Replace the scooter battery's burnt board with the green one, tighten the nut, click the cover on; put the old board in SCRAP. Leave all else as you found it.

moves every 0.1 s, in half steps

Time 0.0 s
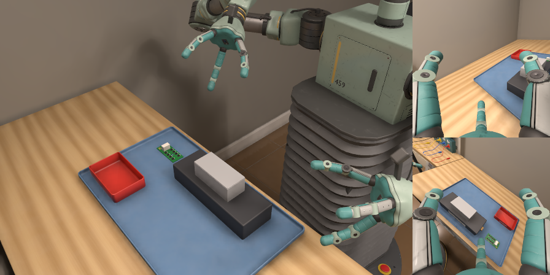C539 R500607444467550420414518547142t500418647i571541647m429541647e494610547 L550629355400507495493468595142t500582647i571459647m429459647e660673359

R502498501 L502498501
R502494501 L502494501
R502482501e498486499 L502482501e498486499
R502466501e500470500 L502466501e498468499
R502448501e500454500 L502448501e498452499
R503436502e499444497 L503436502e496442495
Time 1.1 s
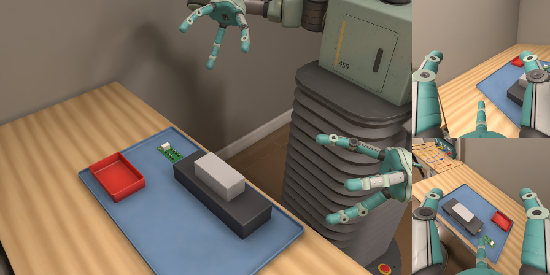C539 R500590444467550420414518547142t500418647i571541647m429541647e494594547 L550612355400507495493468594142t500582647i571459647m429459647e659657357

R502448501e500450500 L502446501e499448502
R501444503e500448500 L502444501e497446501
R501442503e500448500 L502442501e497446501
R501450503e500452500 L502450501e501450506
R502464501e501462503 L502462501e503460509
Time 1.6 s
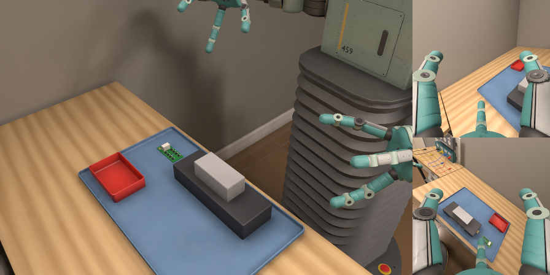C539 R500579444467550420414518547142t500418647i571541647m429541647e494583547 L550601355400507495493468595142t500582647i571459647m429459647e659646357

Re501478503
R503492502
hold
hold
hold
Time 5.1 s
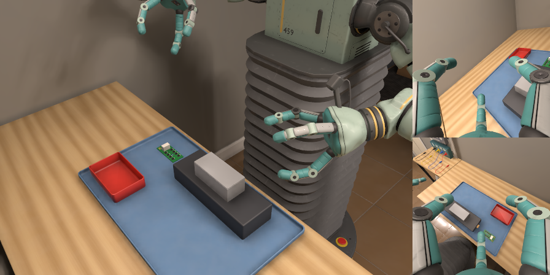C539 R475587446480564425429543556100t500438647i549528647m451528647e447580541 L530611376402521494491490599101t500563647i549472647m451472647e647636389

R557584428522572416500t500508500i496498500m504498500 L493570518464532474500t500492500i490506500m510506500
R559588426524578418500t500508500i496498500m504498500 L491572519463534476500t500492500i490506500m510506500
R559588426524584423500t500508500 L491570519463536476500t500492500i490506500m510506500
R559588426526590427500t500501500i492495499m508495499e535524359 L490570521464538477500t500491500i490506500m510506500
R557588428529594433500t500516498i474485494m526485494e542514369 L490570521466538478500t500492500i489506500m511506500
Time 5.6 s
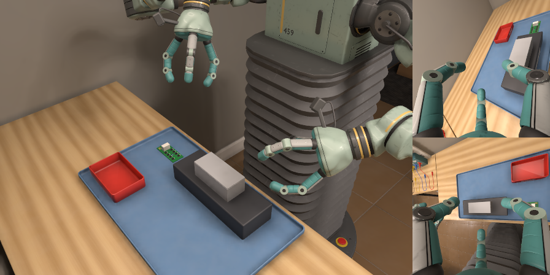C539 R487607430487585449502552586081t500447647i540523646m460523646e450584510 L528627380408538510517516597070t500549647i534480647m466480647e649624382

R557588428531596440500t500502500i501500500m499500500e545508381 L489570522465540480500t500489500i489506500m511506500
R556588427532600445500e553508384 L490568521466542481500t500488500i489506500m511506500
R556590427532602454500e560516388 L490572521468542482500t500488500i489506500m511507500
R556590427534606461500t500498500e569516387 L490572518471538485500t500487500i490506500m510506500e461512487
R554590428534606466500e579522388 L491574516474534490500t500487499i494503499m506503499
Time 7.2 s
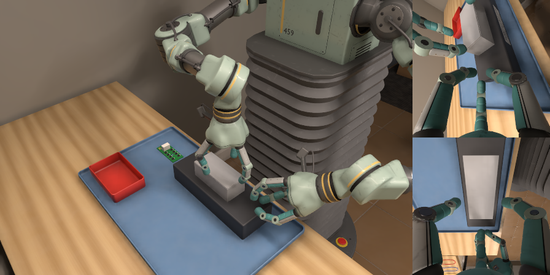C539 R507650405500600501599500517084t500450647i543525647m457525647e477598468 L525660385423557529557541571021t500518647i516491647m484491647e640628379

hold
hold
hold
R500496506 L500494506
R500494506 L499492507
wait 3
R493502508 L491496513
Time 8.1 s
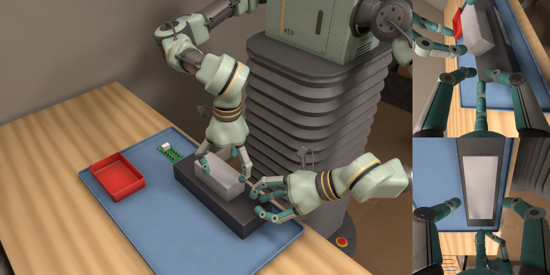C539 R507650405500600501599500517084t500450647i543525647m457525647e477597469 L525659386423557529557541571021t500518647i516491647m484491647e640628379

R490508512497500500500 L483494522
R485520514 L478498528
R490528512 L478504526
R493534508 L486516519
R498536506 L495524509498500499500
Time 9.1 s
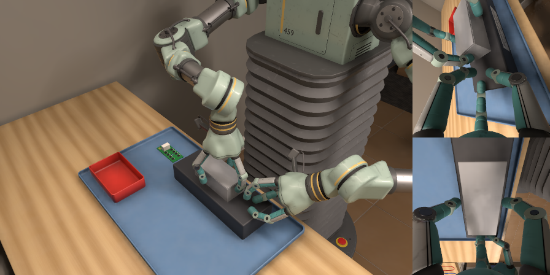C539 R505660407500600500599500517084t500450647i543525647m456525647e475603471 L522664390423558529557541571021t500518647i516491647m484491647e637632381

Rt500504500i496498500m504498500 Lt500502500i502499500m498499500
Rt500505500
Rt500505500i496498500m500499500
Rt500505500i496498500m499500500
Rt500505500i496498500
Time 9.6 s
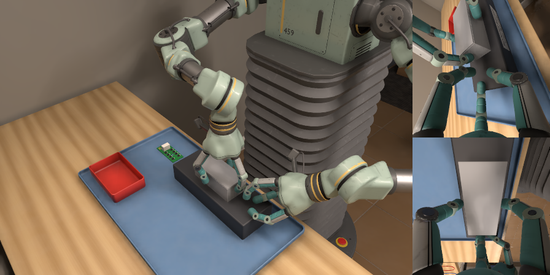C539 R505660407500600499599500517077t500456647i539523647m456525647e475602471 L522665390423558529557541571025t500520646i518490647m482490647e637632381

Rt500505500i496498500
Rt500505500i499500500
Rt500505500
Rt500501500i499499500m501500500
Rt500514496i480488494m520488496
Rt500528489i463478483m539478487
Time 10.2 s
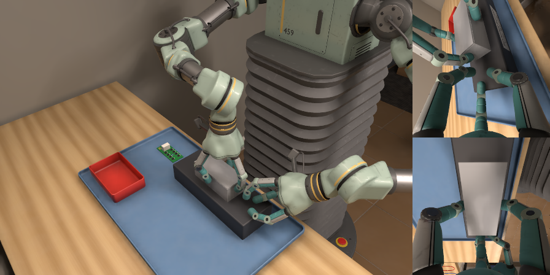C539 R505660407500600499599500517069t500462646i536521646m458524646e475602471 L521665390423558529557541571025t500520647i518490647m482490647e637632381

Rt500538481i453472471m549472475
Rt500537482i455473472m547473476
R500490506
R500486506
R500480506
R500476506
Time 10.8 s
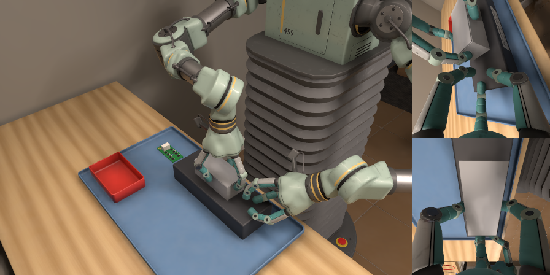C539 R505659407500600499599500517066t500464645i535522646m460523646e475602472 L521665390423558529557541571025t500520647i518490647m482490647e637632381

R500480503
R500480503
R502472501
R500462503
R500452503
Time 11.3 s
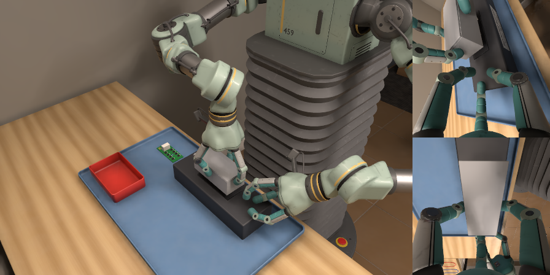C539 R505653407500600499599500517066t500464645i535522646m460523646e474599471 L521665390423558529557541571025t500520647i518490647m482490647e637632381

R500446503
R502452504
R500460503t500535483i456471472m547475476
R502476504
R500486503
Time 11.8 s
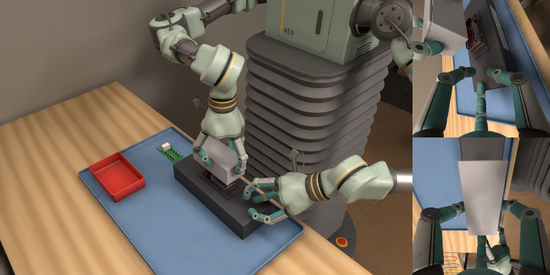C539 R505646407500600499599500517066t500464645i535521646m460524646e474593471 L521665390423558528557541571025t500520647i518490647m482490647e637632381

hold
hold
hold
R487498499 L500494503t500506500i505497500m495497500
R471498494 L500490503
R445500487 L500488503
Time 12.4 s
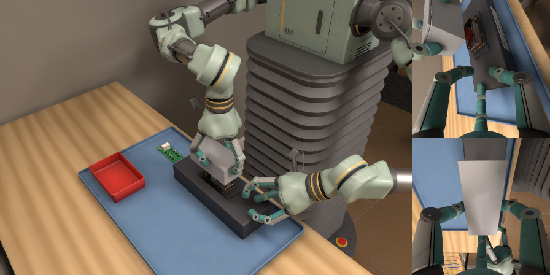C539 R502646406500600500599500517066t500464645i535521646m460524646e473592471 L522664390423558529557541571034t500525646i522488647m479488647e637632381

R422502480 L500488503t500503500
R400504474 L500488503t500501500
R386506470498502499500 L500488503
R382510469 L500488503
R386518470 L500488503
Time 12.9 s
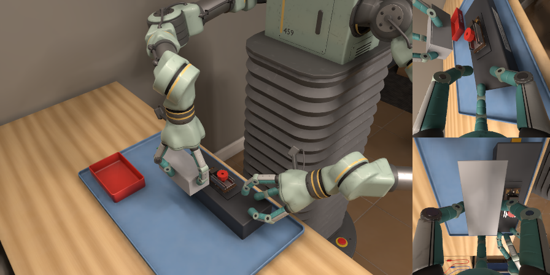C539 R481648400501600499599499516066t500464645i535521646m460524646e473590471 L521662390423558528557541571037t500527647i523487647m477487647e637631380

R405536476t500535484m545473477 L500488503
R425558483 L500482503
R454584492 L499460504
R476598497 L496436507498500496500
R490596502 L488426514492502491500
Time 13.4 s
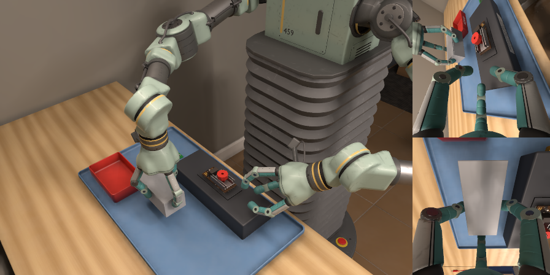C539 R468663396501600499599499516066t500464645i535521646m460524646e478596467 L521655390424559528558541571037t500527647i523487647m477487647e636629378

R497582503 L482432521486506483500
R500560506 L474454530477512472500
R502542504t500527489i464477482m537479485 L469474536469516465500
R502522504t500510498i487491497m513492498 L464486538463522463500
Rt500499500i501500500m499500500 L463490539462528462500
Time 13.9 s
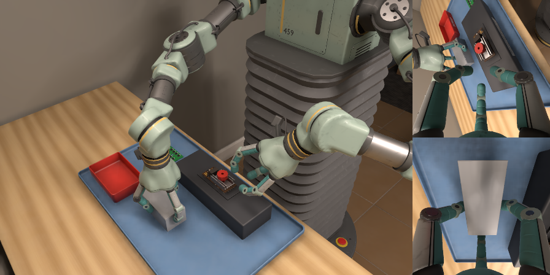C539 R468674396501600499599499516068t500463646i536521646m459524646e482603465 L515649396441577522573539557037t500527647i523487647m477487647e620622370

Rt500498500i501501500m498501500 L463490539462532462500e359438467
R503494505t500498500i502501500m498501500 L465490541462536462500e358420472
R503484505t500497500i502502500m497502500 L465492541463538460500e354400479
R503468505t500489500i506503500m494503500 L465492541467538458500e352388491
R500442506t500488500m496502500 L463492539469538457500e354382503
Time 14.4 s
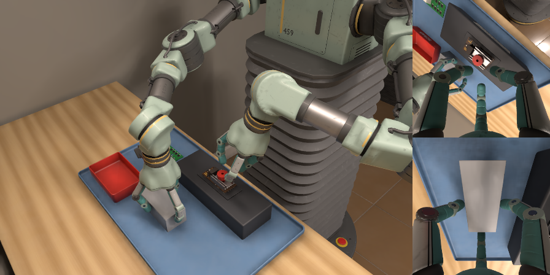C539 R468672396501600499599500516081t500454646i541524646m454527646e482602466 L509649403470595512593526526037t500527647i523487647m477487647e591606364

R501426508498500499500t500493500m499500500e480470511 L464492538473538458500e358382523
R499424520489500498500m503498500 L468492533476536461500e373396530
R498434536480502499500 L474494530482532466500e391416537
R494448553469504499500 L481496525487524473500
R493460566462504498500 L484496521490518481500
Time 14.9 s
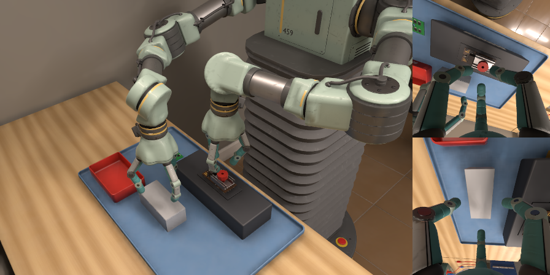C539 R467659401501599487599501515084t500450646i543525646m456525646e469599477 L503648409496600502600504501037t500527647i523487647m477487647e566585370

R494468574456504496500 L491496513495512488500
R494472577454504498500 L496496507497506495500
R495472575453504496500 Le489476506
R494474574453504499500
R494474574454504498500
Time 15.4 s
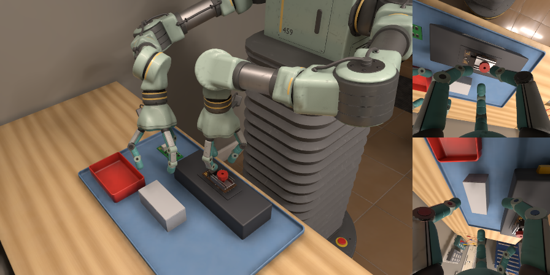C539 R465653415501590456599504511084t500450646i543525646m456525646e456610507 L502648410500600500600500497037t500527647i523487647m477487647e561579372

R492476573454506498500
R492476573453506496500
R494476571453506499500
R495476567457504500500
R497478558463504500500
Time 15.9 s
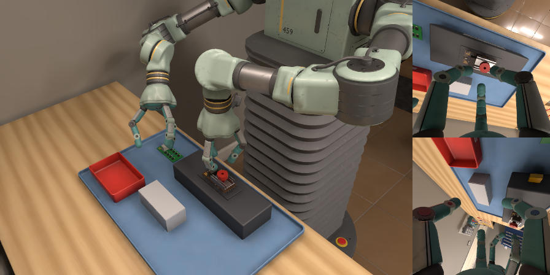C539 R463648429500571429600505505084t500450646i543525646m456525646e456622536 L502648410500600500600500497037t500527647i523487647m477487647e561579372

R498482546472502499500
R498488533479502497500
R500492518487500499500
hold
hold
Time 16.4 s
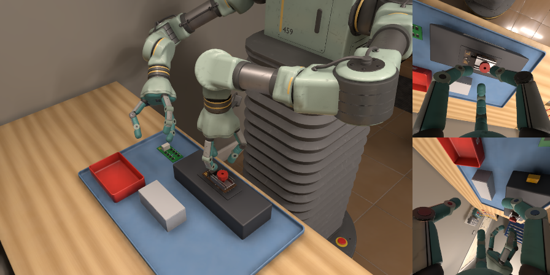C539 R463646434500562421600505504084t500450646i543525646m456525646e460626548 L502648410500600500600500498037t500527647i523487647m477487647e561579372

hold
hold
hold
L503498500
R505498497 L504498498
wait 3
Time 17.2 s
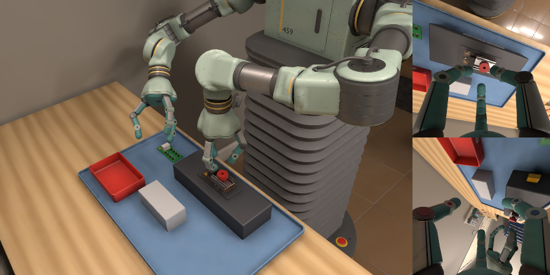C539 R463646433500562421600505504084t500450646i543525646m456525646e460626548 L502648410500600500600500498037t500527647i523487647m477487647e561579372

hold
Rt500500501
Rt500494502i505502501m496503501
Rt500484503i514508502m486508502
Rt500478501i522513501m478513501
Rt500475499i522513499m478513499
Rt500483498m485508498
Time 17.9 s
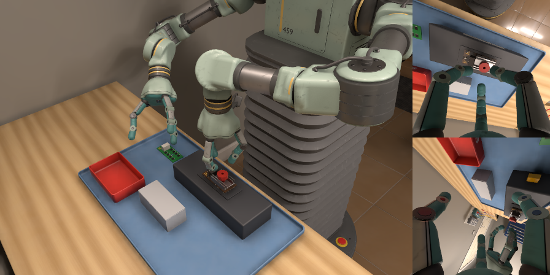C539 R463646433500562421600505504131t500427648i564537648m436537648e460626548 L502648410500600500600500498037t500527647i523487647m477487647e561579372

hold
Ri503501499
hold
Rt500507500i496497500m504498500 L503502500500502500500
Rt500513500i489494500m510494500 L507514498500506500500e499488502
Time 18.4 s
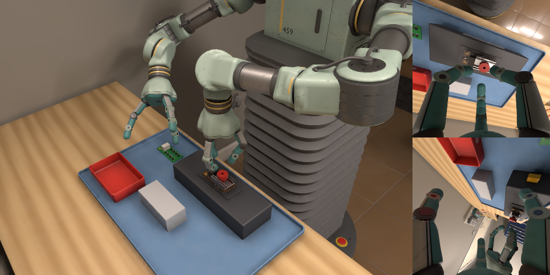C539 R463646433500562421600505504142t500420647i570540647m430540647e460626548 L502648410500600500600500497037t500527647i523487647m477487647e561579372

Rm510494500 L508528497500512500500e497472503
Rt500509499i490495499m509495499 L510540495500520500500e489456509
Rt500506500i490494500m509495500 L510546495500524500500e479444519
Rt500505500i490494500m510495500 L507542498500524500500e468424531
Rt500505500i489494500m510494500 L505534497500520500500e463416539
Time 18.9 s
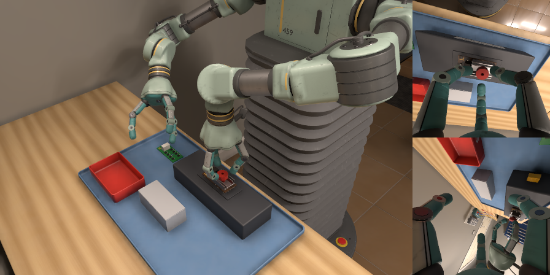C539 R463646433500562421600505504109t500435647i553530647m446531647e459627548 L504656409501600500599499484037t500527647i523487647m477487647e558570375

Rt500506500i490494500m510494500 L504518495e471436533
Rt500507500i490494500m510494500 L504506495502506501500e482466521
Rt500508500i490494498m510494500
Rt500509500i490494494m510494496
Rt500509500i490494490m510494491
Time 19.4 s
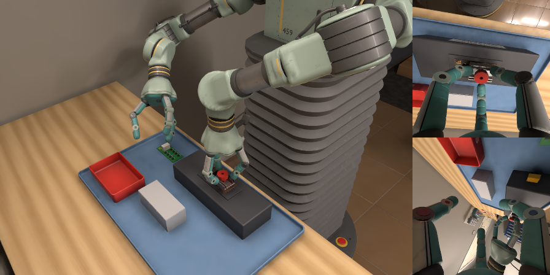C539 R463646434500562421600505504078t500446647i537521644m461522646e459627548 L504659409500600500598500479037t500527647i523487647m477487647e555561379

Rt500509500i495497494m507496493 Lt500495500i495503500m505503500
Rt500511495i496498494m504498494
Rt500512491m503499495 Lt500495500i495503500m505503500
Rt500510491i499499499m501500499 Lt500495500i495503500m505503500
Rt500505500i495497497m506497496 Lt500495500i495503500m506503500
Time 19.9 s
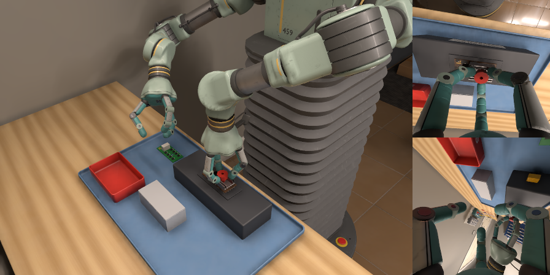C539 R463646434500562421600505504054t500463639i530517636m470518636e459627548 L504659409500600500598500479025t500521647i517490647m482490647e555561379

Rt500498502i500500499m501499499 Lt500500499i497501500m501500499
Rt500501497 Lt500495497i492504495m509505495
Rt500504496i498499499m502498499 Lt500489495i485509491m516509491
Rt500508496i491495497m508495496 Li486508492
Rt500500498i501501501m499501500
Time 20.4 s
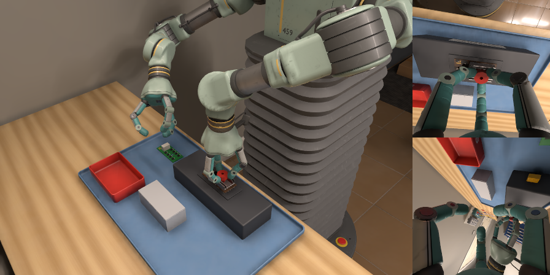C539 R463646433500562421600505504045t500468637i526515633m474514634e459627548 L504659409500600500598500479022t500519646i516491646m484491647e555561379

Rt500498498 Lm514508493
L504496501499494502500
L503496503500478500500
L503496500500440500500
L502498501500400500500
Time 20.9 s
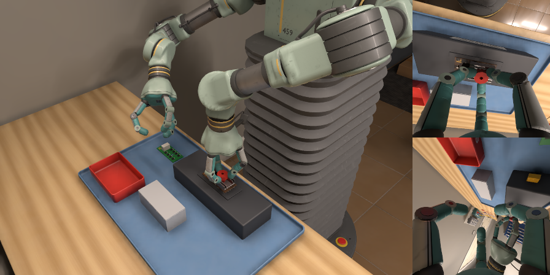C539 R463646433500562421600505504051t500466635i529517635m471517635e459627548 L504659409500600500600500490022t500519646i516491646m483491647e555561379

L503496500500372500500
L504496501500360500500
L504496501500356500500
L503496503500356500500
L502496501500356500500
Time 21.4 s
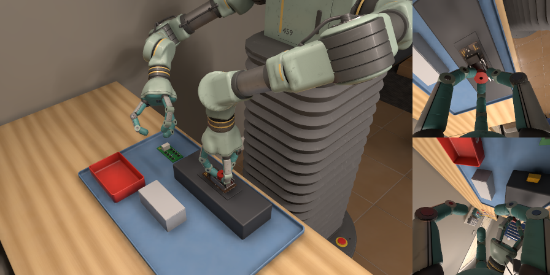C539 R463646433500562421600505504051t500466635i529517635m471517635e459627548 L504659409500600501565499576022t500519646i516491647m484491647e556564377

L502496501499356502500t500489495i484509491m516509491
L502496501499356502500t500491496i486508493m514508493
L502496501500356500500t500490496i485508492m515508492
L503496500500354500500t500491496i486507493
L503498500500354500500t500489495i484509491m516509491
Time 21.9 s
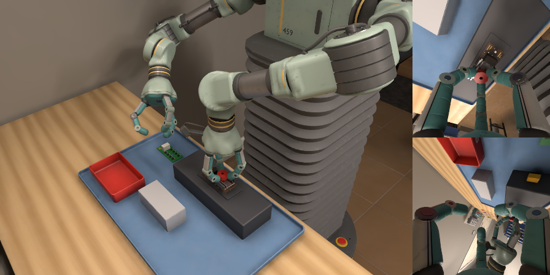C539 R463646433500562421600505504051t500466635i529517635m471517635e459627548 L504659409500600500469500595022t500519646i516491647m484491647e558568375

L503498500500354500500t500491496i486508493m514508493
L502496501500356500500t500489495i484509491m516509491
L502496501500356500500t500488494i482509490m518510490
L503496500500356500500t500491496i486507493m514508493
L503496500500356500500t500490495i484508491m516509491
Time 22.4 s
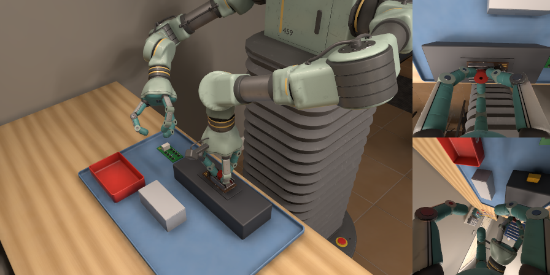C539 R463646433500562421600505504051t500466635i529517635m471517635e459627548 L504659409500600500403500523021t500519646i516491647m484491647e559573374

L504496501500354500500t500488495i482510490m518510490e504524495
L502496501498354499500t500491496i486507492m514508492
L503496500498356499500t500490496i485508492m515508492
L503498500500356500500t500488495i483509491m517509491
L504498501500356500500t500491496i485507492m513508493
